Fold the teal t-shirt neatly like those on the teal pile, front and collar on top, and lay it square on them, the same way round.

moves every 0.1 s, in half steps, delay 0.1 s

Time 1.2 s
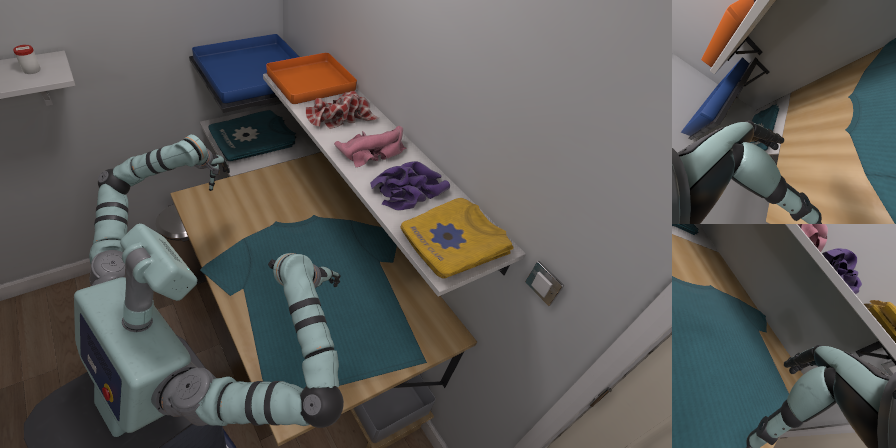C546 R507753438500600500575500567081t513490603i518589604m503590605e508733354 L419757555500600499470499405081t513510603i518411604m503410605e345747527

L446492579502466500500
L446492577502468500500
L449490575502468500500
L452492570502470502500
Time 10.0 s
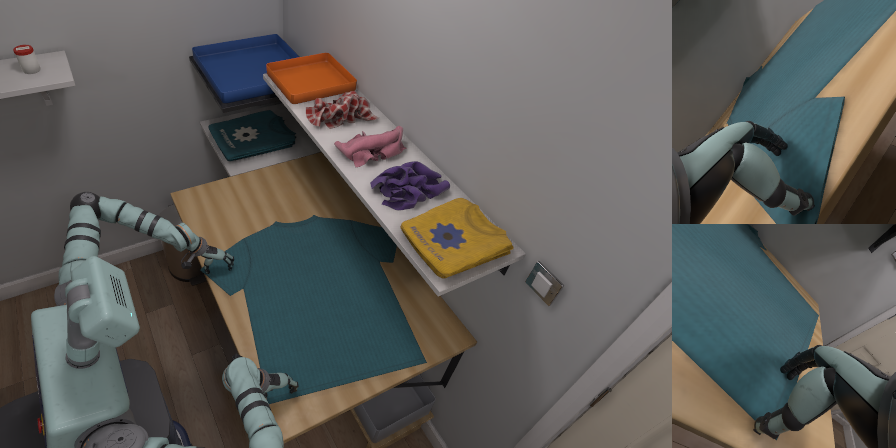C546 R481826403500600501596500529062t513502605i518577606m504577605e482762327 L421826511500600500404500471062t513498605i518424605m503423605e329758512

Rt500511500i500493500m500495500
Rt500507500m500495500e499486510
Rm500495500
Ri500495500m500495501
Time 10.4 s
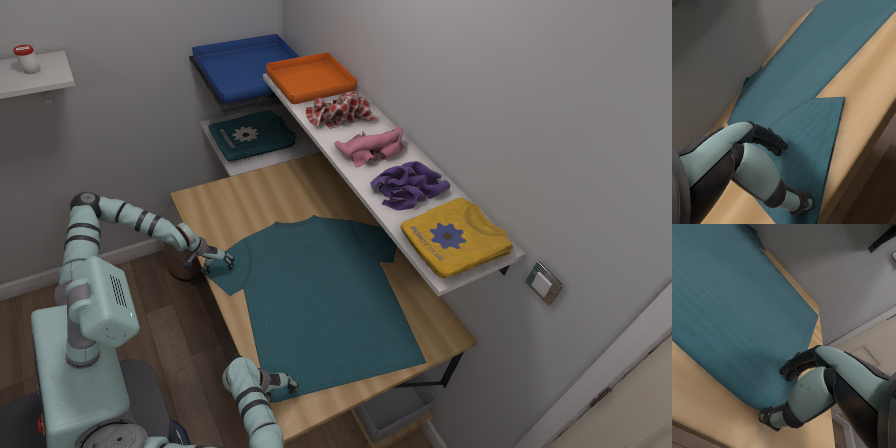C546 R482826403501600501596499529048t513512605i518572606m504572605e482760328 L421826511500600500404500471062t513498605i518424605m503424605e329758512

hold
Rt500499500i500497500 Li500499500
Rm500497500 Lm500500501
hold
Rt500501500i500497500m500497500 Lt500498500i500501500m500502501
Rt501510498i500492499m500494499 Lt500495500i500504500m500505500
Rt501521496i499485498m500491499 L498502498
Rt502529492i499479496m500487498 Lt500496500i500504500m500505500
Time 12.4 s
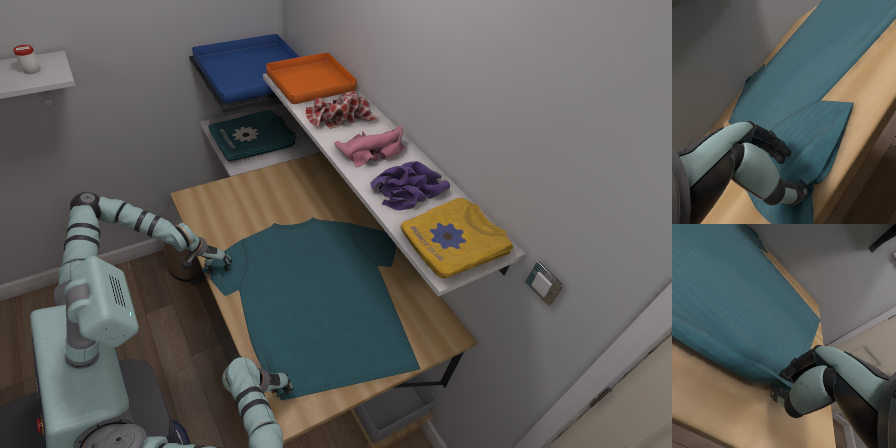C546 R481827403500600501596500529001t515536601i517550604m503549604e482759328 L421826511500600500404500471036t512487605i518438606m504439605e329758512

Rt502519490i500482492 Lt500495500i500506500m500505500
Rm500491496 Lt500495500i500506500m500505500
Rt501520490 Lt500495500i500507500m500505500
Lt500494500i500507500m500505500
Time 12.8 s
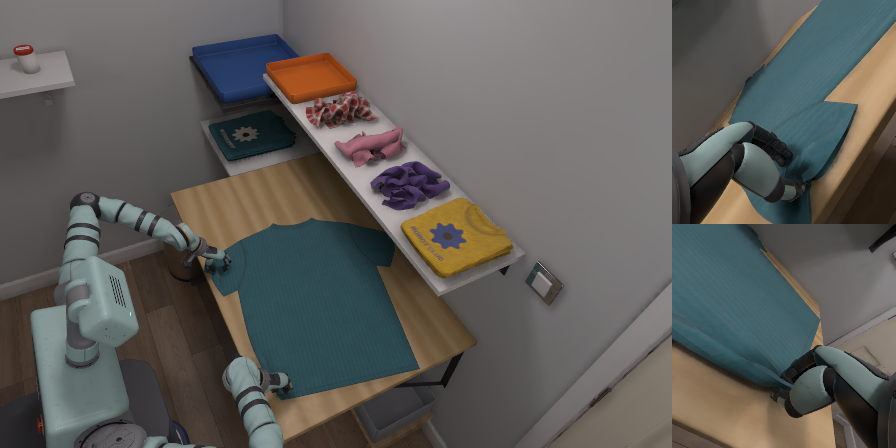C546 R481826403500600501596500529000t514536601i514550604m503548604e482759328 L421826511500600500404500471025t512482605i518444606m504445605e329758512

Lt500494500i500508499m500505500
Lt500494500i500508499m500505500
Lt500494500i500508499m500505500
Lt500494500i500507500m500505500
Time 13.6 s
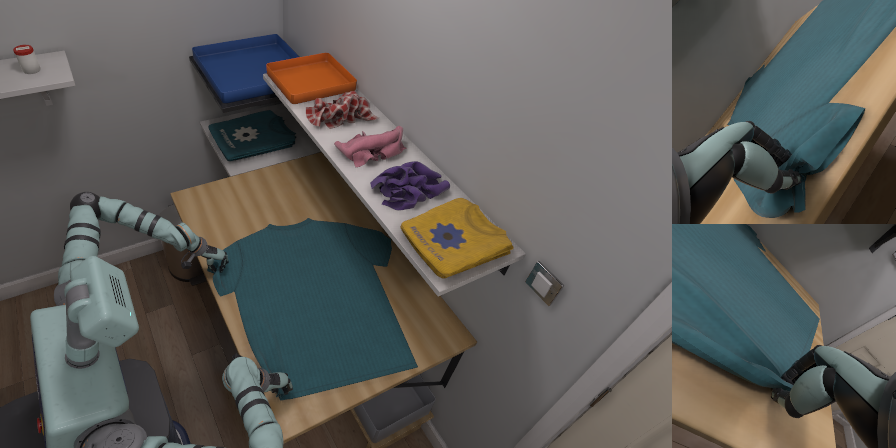C546 R481826403500600501596500529000t513536601i514550604m503548604e482759328 L421826511500600500404500471004t512472605i518457606m504455606e329758512

L500502500t501491498i499504499m500503499
Lt502479493i498512495m500506497
Lt503469486i496519490m501509494
L498504498t505465483i497522488m501511494
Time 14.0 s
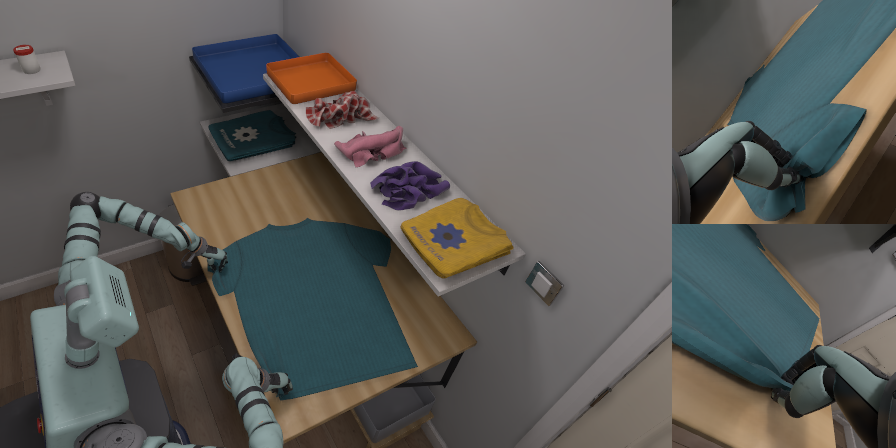C546 R481826403500600501596500529000t513536601i514550604m503548604e482759328 L421826511500600500404500471000t511471606i516458605m503458606e329758512

Li499522488m501511494
hold
hold
L498502498
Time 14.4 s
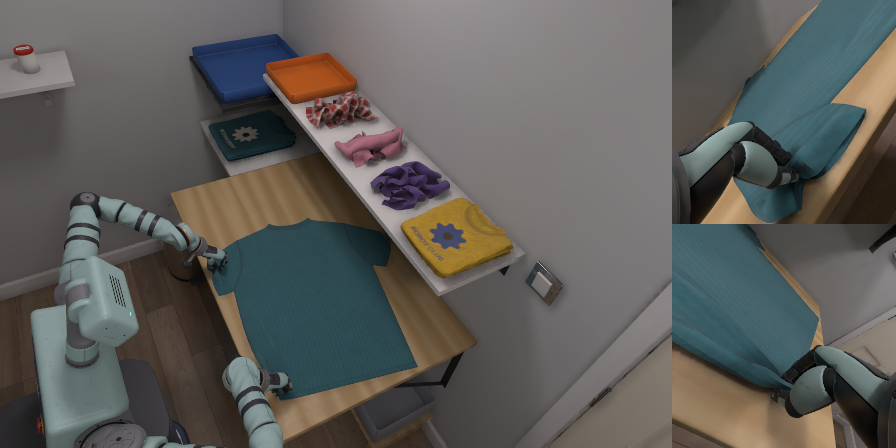C546 R481826403500600501596500529000t513536601i514550604m503548604e482759328 L421826511500600500404500471000t512470606i518459605m503459605e329758512

hold
hold
L498504498
hold
hold
hold
hold
hold
L498502500
hold
hold
L498504498
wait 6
Rt502517492i503484494m501494497 Lt505470485i497518490m501507495
Rt501500500i503498499m500507500 Lt502489495i499499499m501492500
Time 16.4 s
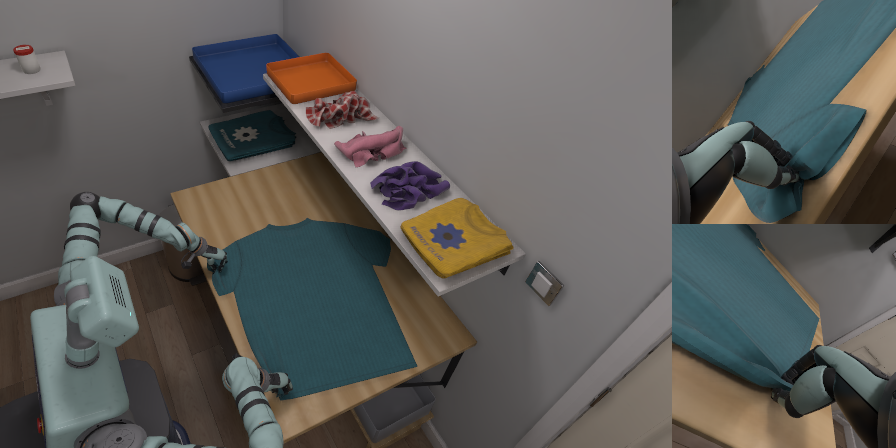C546 R481826403500600501596500529000t513536601i514550604m503548604e482759328 L421826511500600500404500471000t511470606i518459605m503459605e329758512

Rt499477504i503518502m500521502 Lt501517500i500475502m499474502
Rt499468503i502523501m500524501 Lt501529499i500467500m501467501
Rt499467501i502529500m500523501 L500502500t502533499i499467499m502471499
R500506498t500482499i502525498m501521499 Lt501527497i499473496m503477497
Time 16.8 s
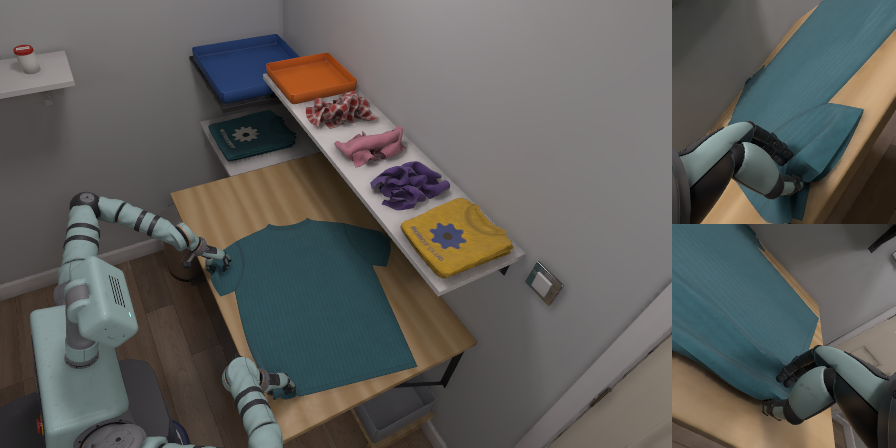C546 R481826403500600501596500529039t513513605i517564606m503566605e482759328 L421826511500600500404500471038t512486605i518436607m502435606e329758512

Ri501519497m500516498 Lt501518496i499483496m503484497
Rt500499500m500512499 Li499489497
Lt500503500i500502501m500496500
R500500498i500501500m500503501 Lt500487503i500514503m499506502
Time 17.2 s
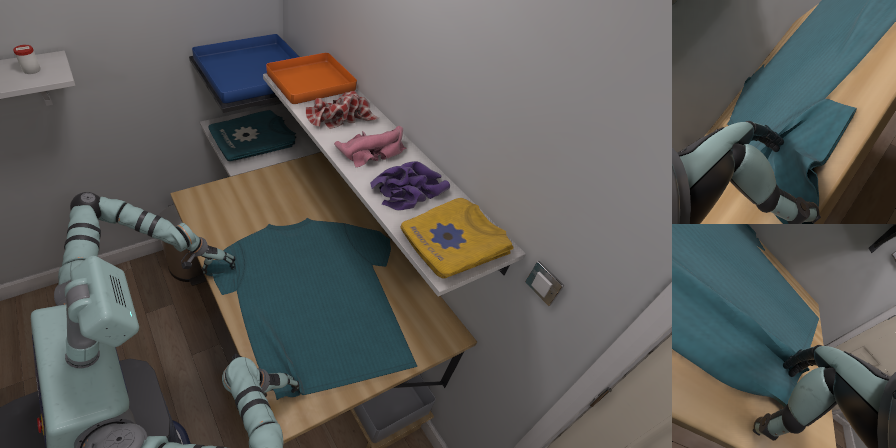C546 R481827403500600501596499529071t513502604i518586603m504584603e482760328 L421827511500600500404500471080t514508602i517415603m505416603e329758512

Ri500493502m500500501 Lt500475503i501521503m499512502
R500500498i499491502m500498501 L498500498t501465499i500524500m499515501
Ri499491502m500497501 L498502498i500519499m499512500
Ri500494501m500496502 Lt501483496i500516497m499513499
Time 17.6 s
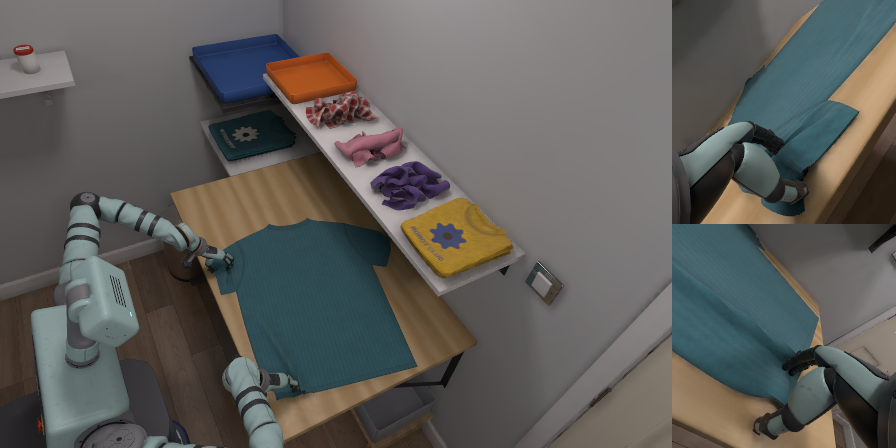C546 R481827403500600501596499529067t513502605i518580605m504583604e482759328 L421826511500600500404500471029t514477604i517438605m504431604e329758512

Ri500495501m499495502 Lt500495498i500511498m500511499
R498500498i500495500m499494501 L498502498t499502500i500506499m500508500
Ri500496500m499493501 Lt499505502i500502501
Rm500493501 Lt499505501i501499501m500501501
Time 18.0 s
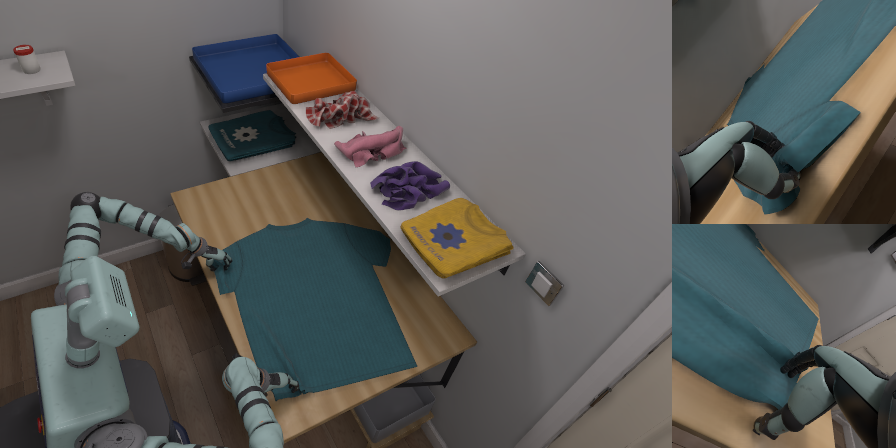C546 R481826403501600501596499529063t513502605i518575605m503579605e482759328 L421827511500600500404500471016t514473603i517447604m504442604e329758512

L498502498t499504501
R498500498m500495500 Lm500501501
Lt500502501i500499501
Ri500502500 L498502498t500502501m500500501
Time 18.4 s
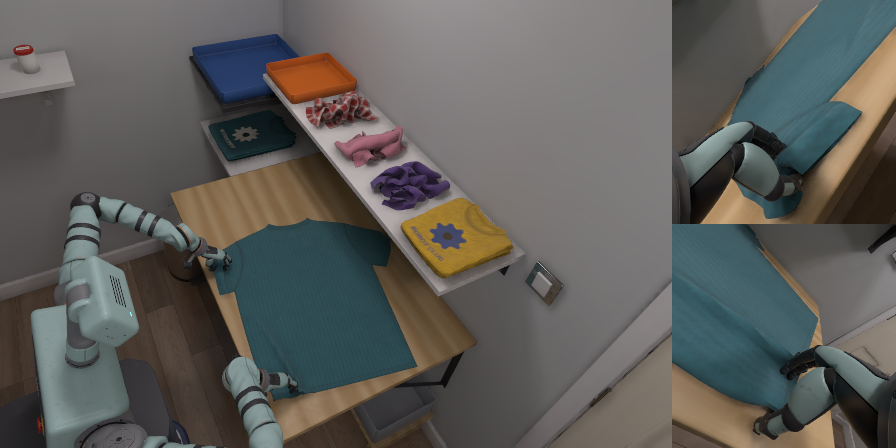C546 R481826403501600501596499529061t513502605i518574605m503576606e482759328 L421827511500600500404500471019t513477603i518447604m504443604e329758512

hold
Lm500500501
Ri500502500m500499500 L498502498
hold
L498502498
Rm501500500
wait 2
Rm500501501
hold
R500498498t499504500i500497500m500496501 Lt500496499i500501500m500502500
R500490498t499509500i500491500m500495500 Lt501487497i500507498m500505499
R498486498t500511500i500489500 Lt502478492i499514495m500508497
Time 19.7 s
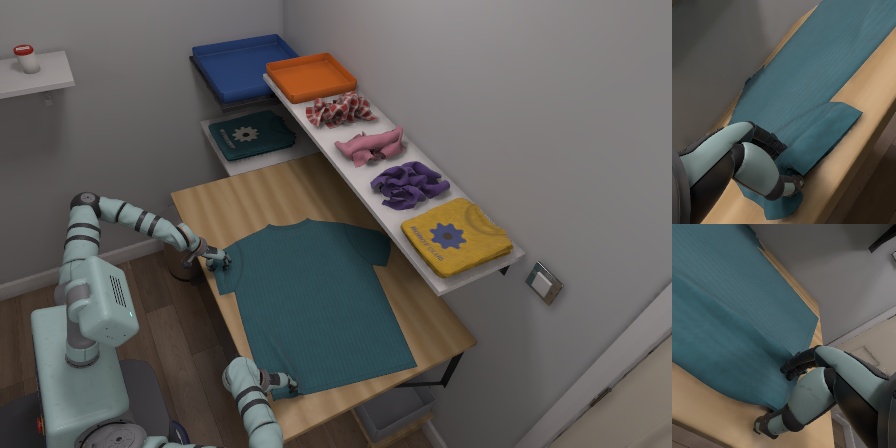C546 R481826403500600500596500529058t513504605i518575605m504574606e482759328 L421826511500600500404500471019t513477604i517448604m504444605e329758512

R494488497t500504500i500496500m500495500 Lt503475490i499516494m500509497
R492490497t500504500i500496500m500495500 Li500513495m500507498
R492494497498500500500t500501500m500499500 Li500513495
R493498495t501513498i500490499m500497499 Lt502481491i500515494m500506498
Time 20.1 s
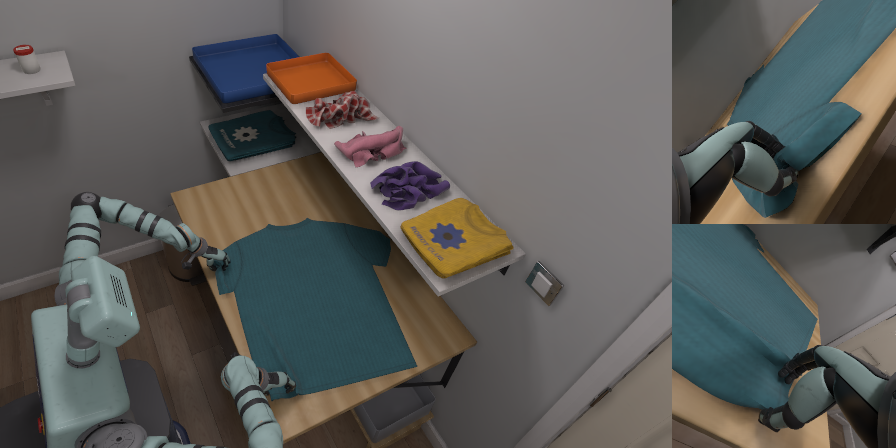C546 R480824402500600500596500529043t513512605i518566606m504568606e482758328 L421827511500600500404500471003t514467602i518453603m504451603e329758512

R493498495t500502500i500499500m500498500 Lt502480491i498515494m500506498
R495498495 Lt501479490i497515493m500507498
R496498497 Li496515494
L498500500t503478490i500517493m500506498
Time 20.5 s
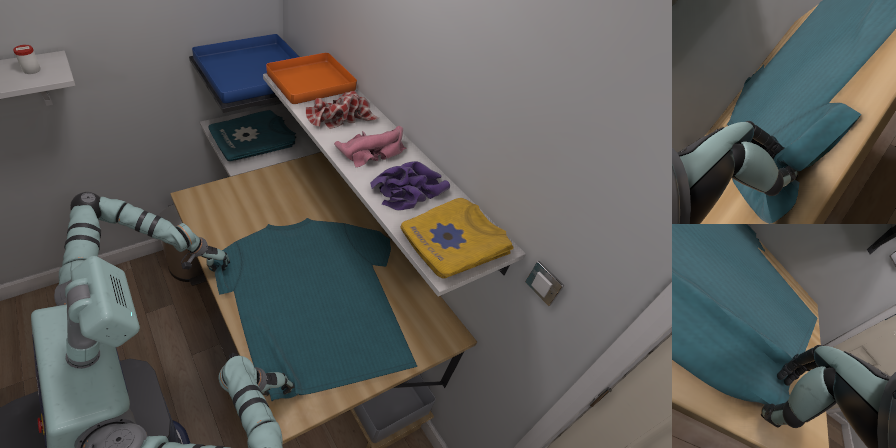C546 R479824402500600500596500529038t513514605i518565605m504566605e482757328 L421827511500600500404500471001t512467602i515454604m503453603e329758512

Lm501506498
Rt500499500 Lt504477489i501517492m501507498
Lt502476488i498517492
Lm500508497
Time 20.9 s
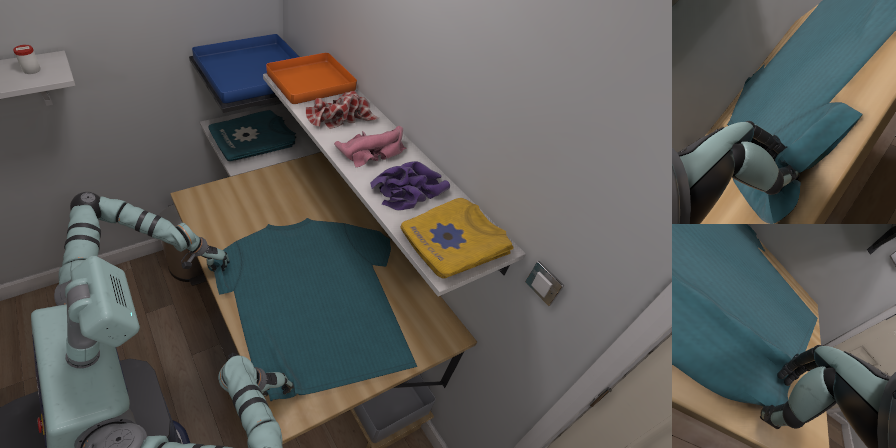C546 R479824402500600499596500529039t513514605i518565605m504566605e482757328 L421827511500600500404500471001t514468603i518455604m504454604e329758512

Li499518492
R496500499t500502500i500498500m500499500 Lt503475488
R492502499t501510499i500493499m500496499
R490504499t500502500i500498500m500499500 Li499518491m501508496
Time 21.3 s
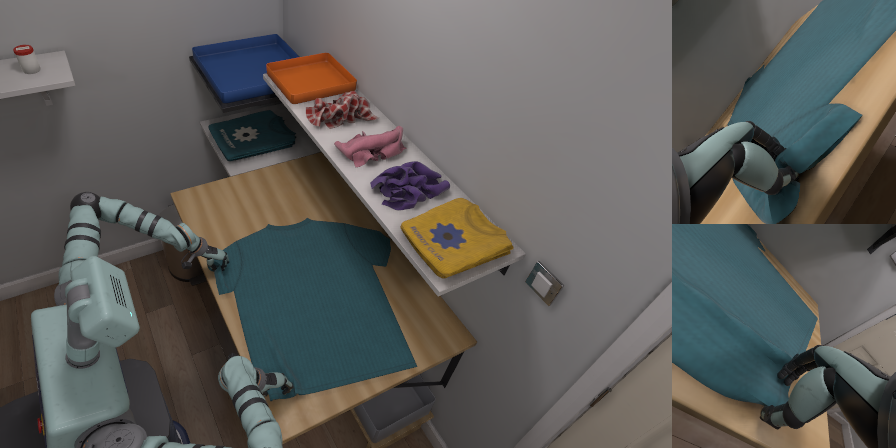C546 R479824402500600500596500529038t513514605i518564605m504565605e482758328 L421826511500600500404500471001t513468603i517455605m503455604e329758512

R490504499t501511498i500493499m500495499 Lt503474487
R490502499t500498500i500502500m500499500 Li499519491
R494500497 Lt503474487
hold
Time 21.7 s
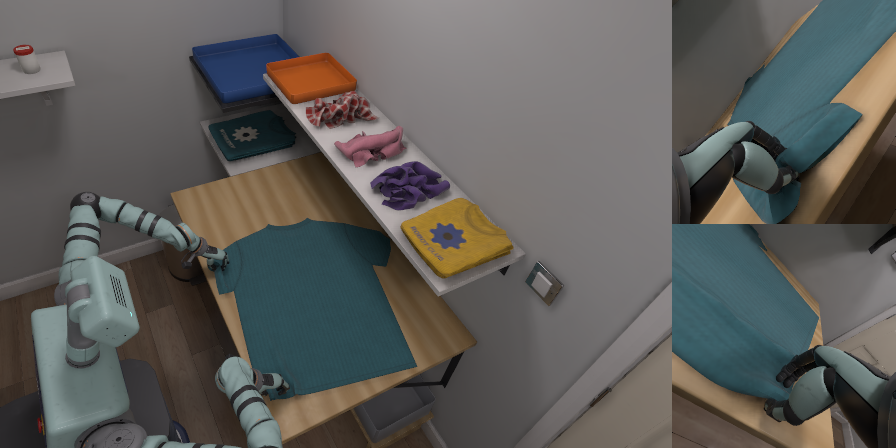C546 R477826402500600499596500529028t513520604i518560605m504561605e482758329 L421826511500600500404500471000t513468603i518455605m505455604e329758512

hold
Lt503473487
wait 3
R500498502
hold
hold
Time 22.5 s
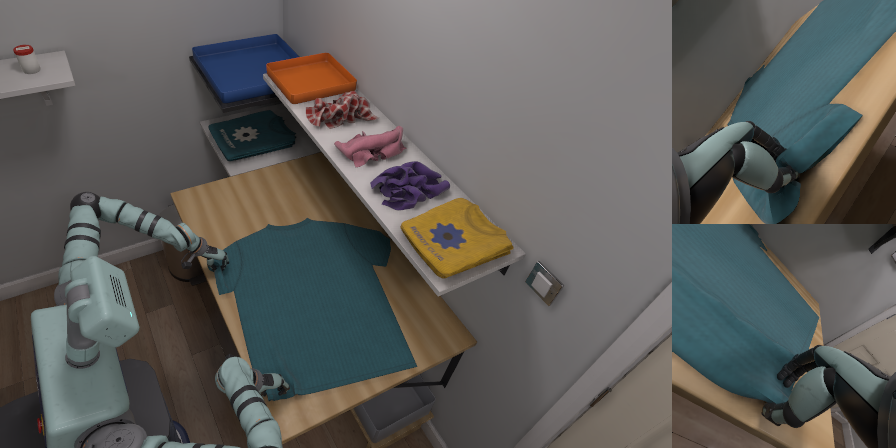C546 R477826402500600499596500529033t513517604i518562605m504562605e482758330 L421826511500600500404500471000t513468604i517455605m505455604e329758512

hold
hold
R498498498
R498500498
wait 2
R498500500
hold
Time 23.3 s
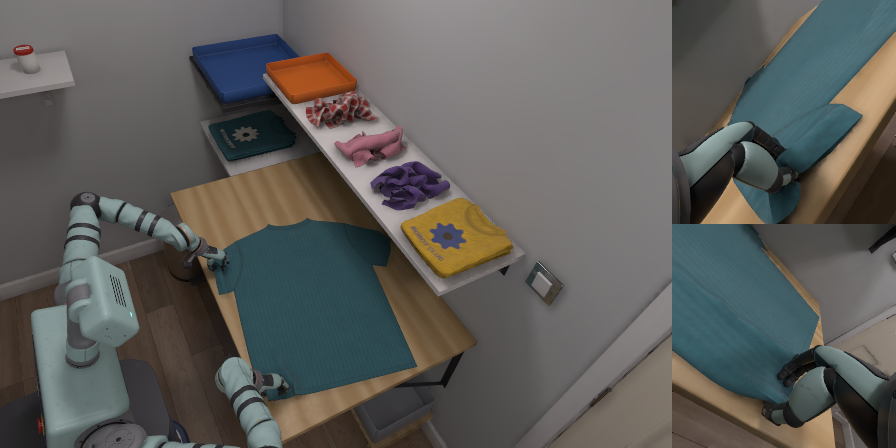C546 R477826402500600500596500529033t513517604i518562605m504562605e482758330 L421826511500600500404500471000t513468604i517455605m505455604e329758512

hold
Rt500502500i500499500m500498500
Rt500504500i500496500m500496500
Rt500504500m500496500
Rt500504500i500496500m500496500
R500500500t500503500i500496500m500496500
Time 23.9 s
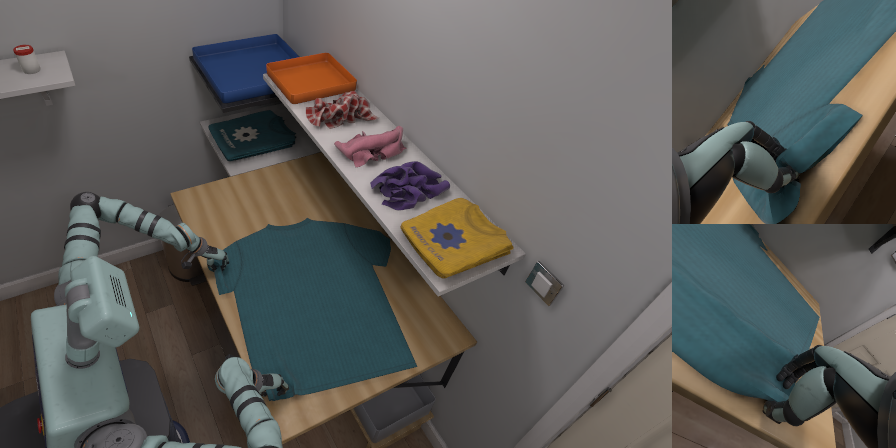C546 R477826402500600500596500529027t513520604i518560605m504559605e482759330 L421826511500600500404500471000t513468604i517455605m505455604e329758512

Rt500503500i500496500m500496500
R498500498t499503500i500496500m500496500 Lm499509496
Rt499503500i500496500m500496500
Rt500503500i500496500m500496500 Li499519490
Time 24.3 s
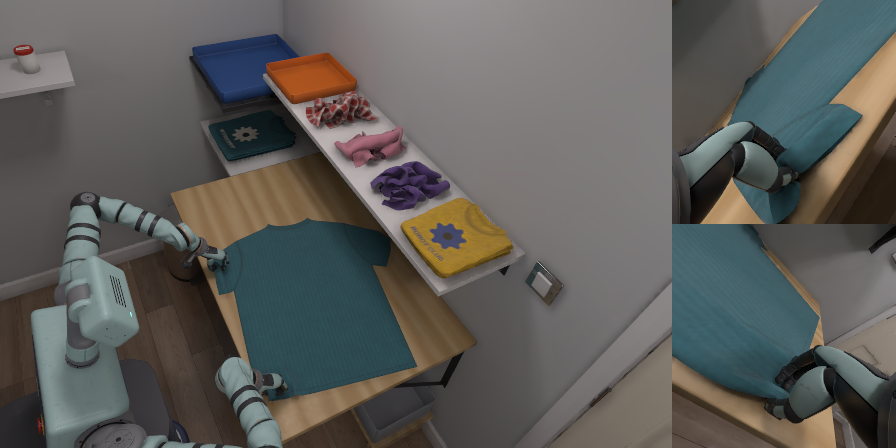C546 R477826402500600500596500529019t513523604i518556605m504554605e482759330 L421826511500600500404500471000t513468604i517455605m504455604e329758512

Rt500503500i500496500m500496500
Rt500504500i500496500m500496500 Li499520490
R498502498t500504500i500496500m500496500
Rt500504500i500495500m500496500 Lt503472486
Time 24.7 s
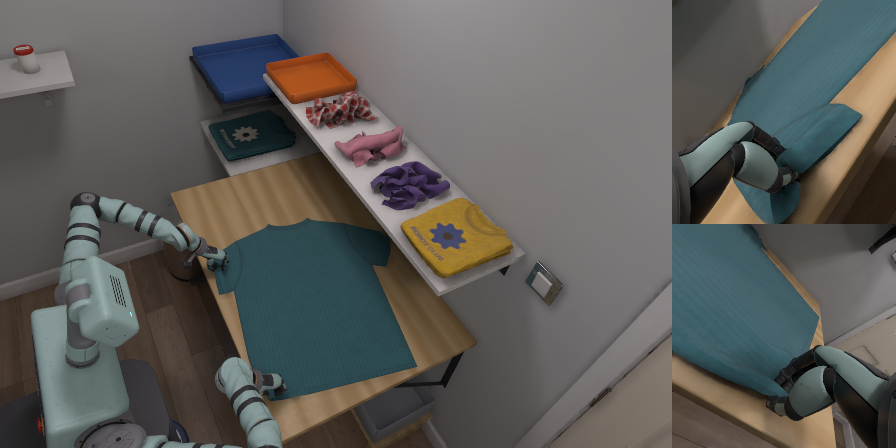C546 R477826402500600500596500529012t513527604i518552605m504550605e482758330 L421826511500600500404500471000t513468604i517456605m502456604e329758512

Rt500505500i500495500m500496500
Rt500505500i500495500m500496500
R500500498t500506500i500494500m500495500
Rt500507499i500493499m500495500
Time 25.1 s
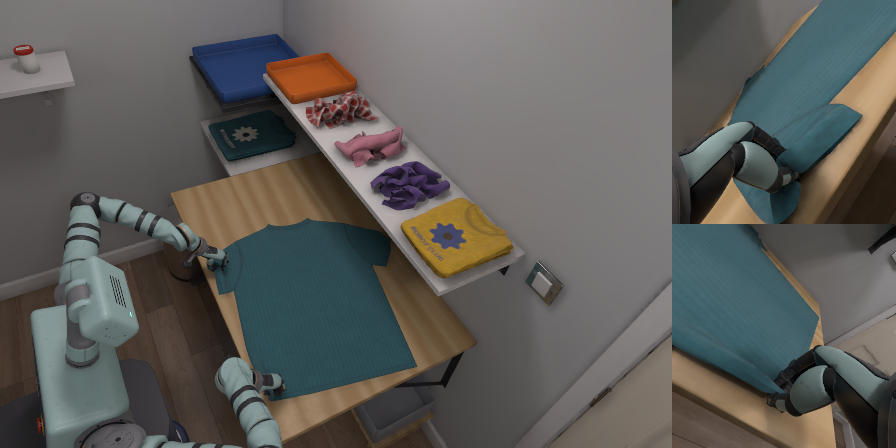C546 R477826402500600500596500529005t513529605i518548606m504546605e482758330 L421826511500600500404500471000t513468604i517456605m502456604e329758512

R498502500t500508499i500492498m500495499
Rt500504499i500492498m500494499
Rt500509497i499495498m500497498
Rt502521492i498487495m500493497
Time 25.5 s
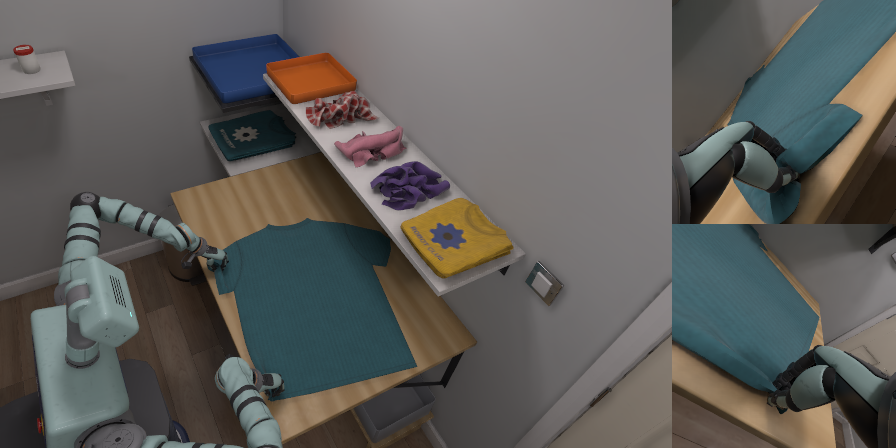C546 R477826402500600500596500529001t513530606i518544606m504543606e482758330 L421826511500600500404500471000t513468604i517456605m502456604e329758512

R500500498t503532485i497481491m501490494
R500500498t504535483i497479489m501489494
R500502498
hold
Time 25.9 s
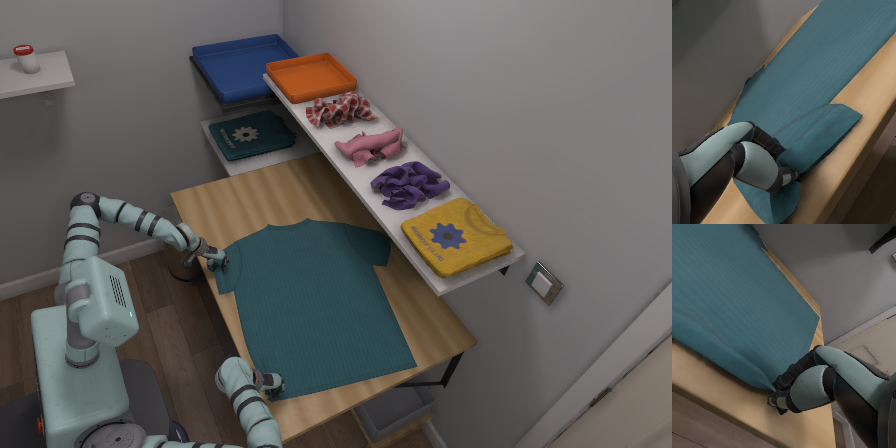C546 R477826402500600500596500529000t512530606i518543606m502542605e482758330 L421826511500600500404500471000t513468604i517456605m502456604e329758512

hold
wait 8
R500494498e500488502 L498494498
R500486498 L498486498
R498484498500498500500 L493480495502498500500
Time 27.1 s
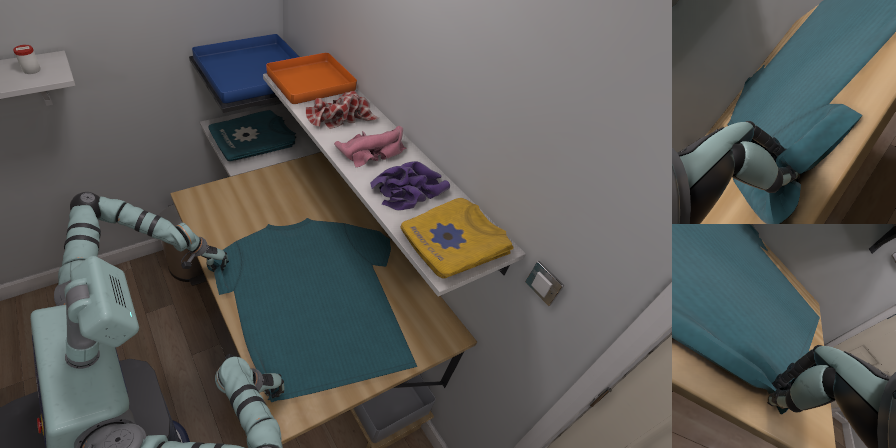C546 R477826402500600499596500529000t512531606i519543606m502542606e482757330 L421826511500600500404500471000t513468604i517455605m502456604e329757512

R497484495500496500500 L485478490502496500500
R495488495500496500500 L482484485500496500500
R495494495502496500500 L480490485500496500500
R496498497502494500500 L478496485500494500500
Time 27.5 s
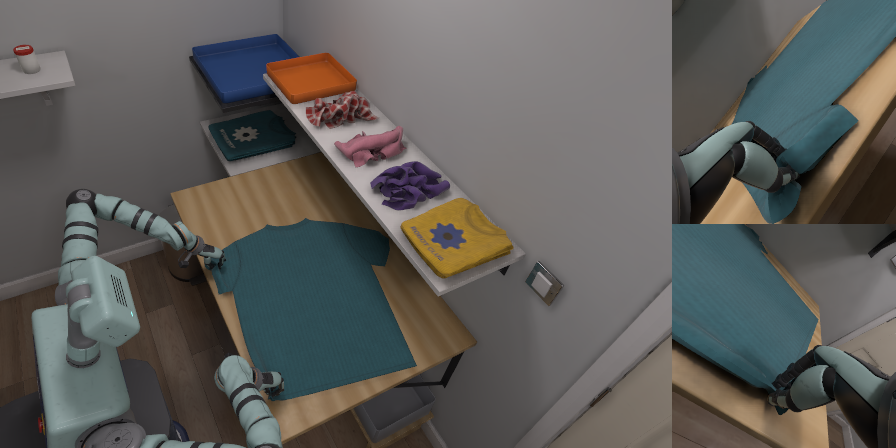C546 R476823402500600499595500532000t512531606i519543606m502542606e482755329 L418823509500600500405500469000t513468604i517455605m502456604e326752510

R496498497500494500500 L476496484500494500500
R497496495500494500500 L474494482500494500500
R497496495500494500500 L472494482500494500500
R495498495500494500500 L472496482500494502500
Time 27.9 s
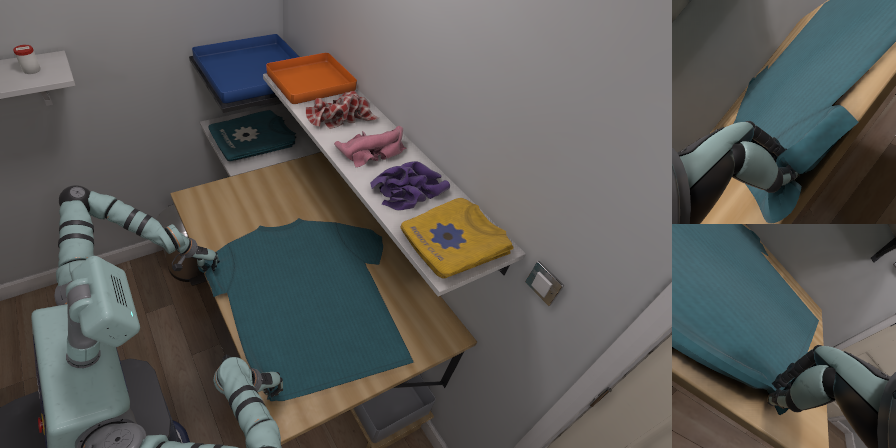C546 R476823401500600500593500536000t513531606i519543606m502542606e482755327 L413822506500600500407500464000t513468604i517455605m502456604e324746507

R495498495500492500500 L473496480500494502500
R497498495500492500500 L471496480500494500500
R497496495500494500500 L472494482500492500500
R495496495500494500500 L474494482500492502500
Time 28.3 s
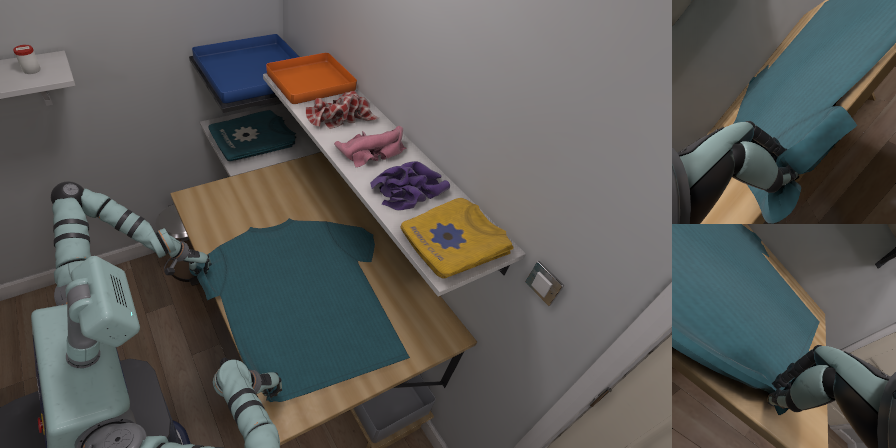C546 R475823401500600500591500541000t513531606i519543606m502542606e481755325 L407822502500600500409500459000t513468604i517455605m502456604e322740504

R494496497502494500500 L474496482500494502500
R496498497502494500500 L476496484500496500500
R497498495500494500500 L477494489500494498500
L476492499502490498500e515450478
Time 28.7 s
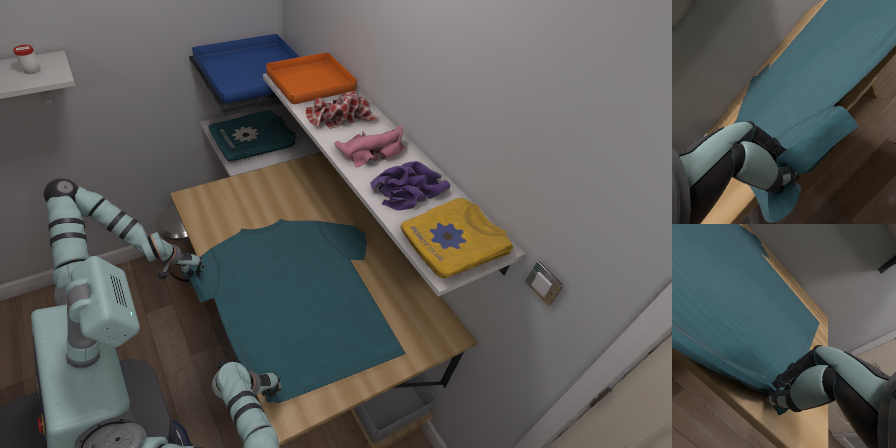C546 R474823400500600500590500545000t513531606i519543606m502542606e481755324 L403821499500600500410500456000t513468604i517455605m502456604e321737502

R496496497500498500500 L483496491500496500500e549426471
L494500483497502504500e547452485
L500498488e521486497
Le504500501
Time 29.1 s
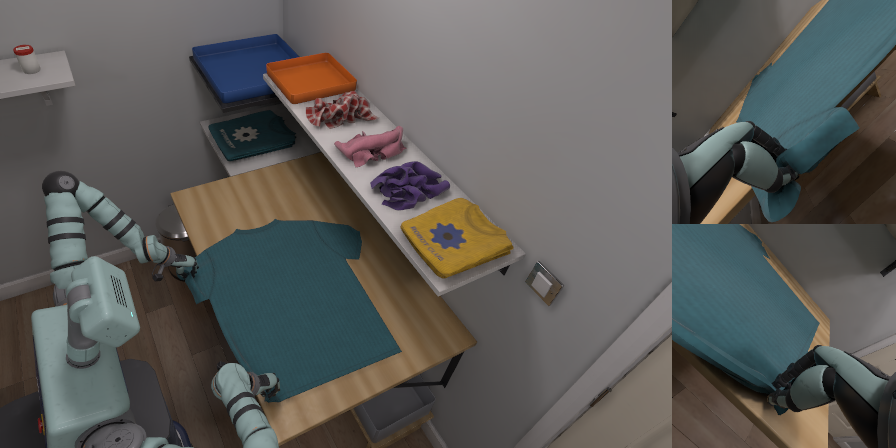C546 R474823400500600500589500547000t513531606i519543606m502542606e481755324 L400821497499600501412500453000t513468604i517455605m502456604e327725497

L496498499
hold
hold
hold
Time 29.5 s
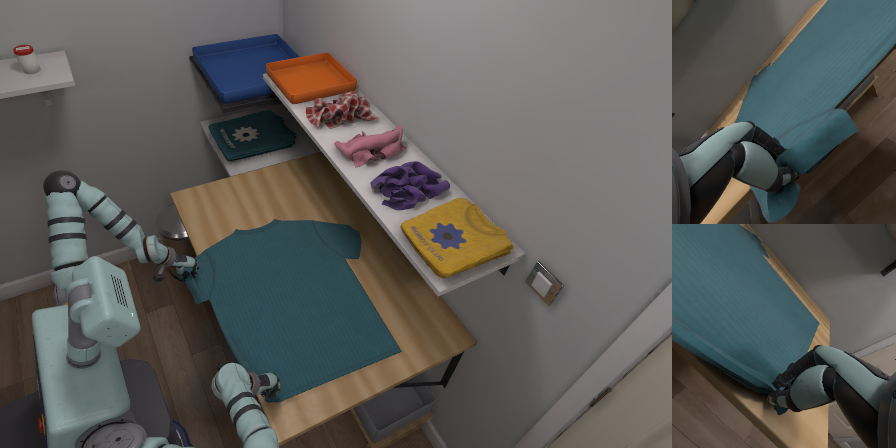C546 R474822400500600500589500546000t513531606i519543606m502542606e481755324 L400821497499600500412499453000t513468604i517455605m502456604e327725497

hold
hold
L496496497500500498500
hold
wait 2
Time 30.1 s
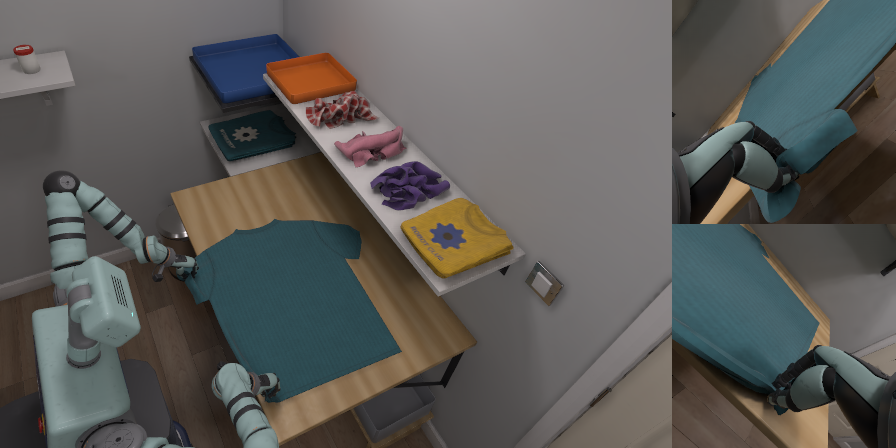C546 R474823400500600500589500546000t513531606i519543606m502542606e481755324 L400821497500600500412500453000t513468604i517455605m502456604e327725497

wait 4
R498494498 L498484500e514478488
R500490498 L500472500e522458473
R502488498 L504466499500502502500e520458471
R502488498500500502500 L508464501e516466472
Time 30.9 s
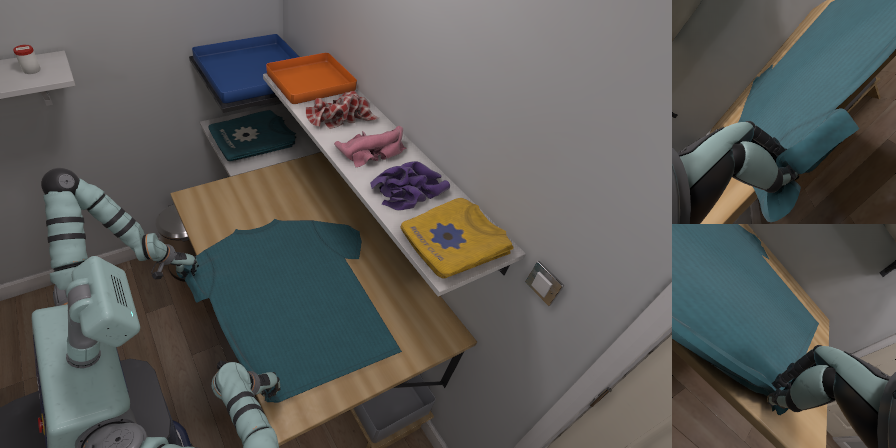C546 R474821400500600500589500546000t513531606i519543606m502542606e481754323 L400817497499600500412499453000t513468604i517455605m502456604e330718492

R502488500497500504500 L511462506500500502500e516468472
R504488503497500504500 L515460508497500504500e523466469
R506486503497500506500 L521460511497500506500e535462467
R510486503497500508500 L526460514497500504500e536470473
